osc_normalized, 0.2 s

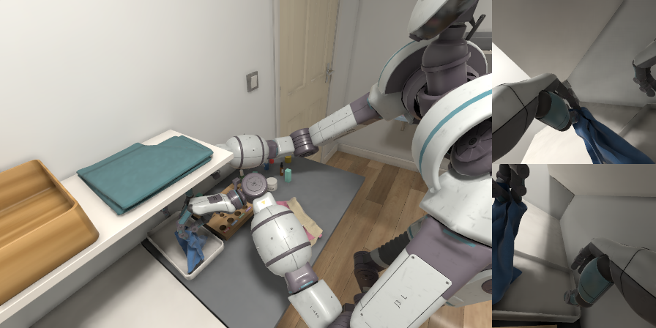R 863 62 111, 23 24 -94, 65 69 34, 54, tips 21 21 153, 30 95 154, 6 95 155. L 713 211 190, 50 43 -75, -57 -48 -66, 0, tips 24 -54 151, 34 -70 155, 6 -64 152. Base. Camera 358 603 755, 27 -78 -57, -96 -27 -9

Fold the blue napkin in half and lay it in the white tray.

[0.000, 0.000, 0.000, 0.000, 0.000, 0.000, 0.09, 0.000, 0.000, 0.000, 0.000, 0.000, 0.000, 0.000, 0.000, 0.000, 0.000, 0.000, 0.000, 0.000, 0.000, 0.000, 1.00, 0.000, 0.000, 0.000, 0.000, 0.000, 0.000, 0.000, 0.000, 0.000, 0.000, 0.000, 0.000]
